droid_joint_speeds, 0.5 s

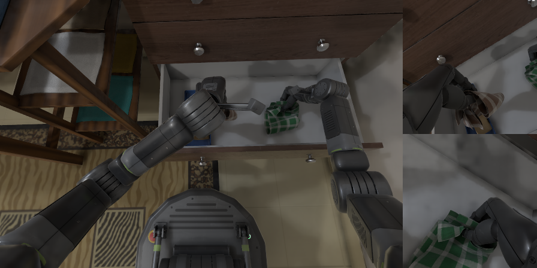R joints 46 26 -8 61 41 -63 -8, 598 -351 340, -28 20 -94, 96 6 -28, 0, tips 15 35 126, 22 49 125, 3 49 127, -12 47 121, -27 48 109. L joints 50 5 -52 114 -3 -92 57, 514 -70 560, 5 -20 -98, -100 3 -6, 0, tips 16 -37 126, 23 -51 126, 4 -51 127, -13 -47 122, -28 -49 109. Torso joints 46. Base. Head 0 49. Camera 272 -21 1049, 28 2 -96, 0 -100 -2

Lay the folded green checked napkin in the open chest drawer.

[0.04, -0.01, -0.01, -0.06, 0.00, -0.01, -0.01, 1.00, 0.000, 0.000, 0.000, 0.000, 0.000, 0.000, 0.000, 0.000, 0.000, 0.000, 0.000, 0.000, 0.000, 0.000, 0.000, 0.00, 0.00, 0.00, 0.00, 0.00, 0.00, 0.00, 1.00, 0.000, 0.000, 0.000, 0.000, 0.000, 0.000, 0.000, 0.000, 0.000, 0.000, 0.000, 0.000, 0.000, 0.000, 0.000, 0.000, 0.000, 0.000, 0.000, 0.00, 0.00]
